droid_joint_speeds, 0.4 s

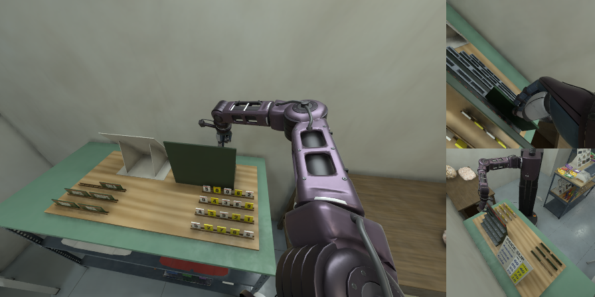R joints 108 55 -120 79 85 -69 69, 554 -359 259, -21 20 -96, 70 -65 -29, 0, tips 13 34 105, 20 47 105, 6 46 105, -9 36 47, -18 35 43. Torso joints 790. Base. Camera 121 -54 683, 63 -46 -63, -59 -81 0

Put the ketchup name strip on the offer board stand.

[-0.01, -0.01, 0.00, 0.00, -0.01, 0.01, 0.01, 1.00, 0.000, 0.000, 0.000, 0.000, 0.000, 0.000, 0.000, 0.000, 0.000, 0.000, 0.000, 0.000, 0.000, 0.000, 0.000, 0.000, 0.000, 0.000, 0.000]
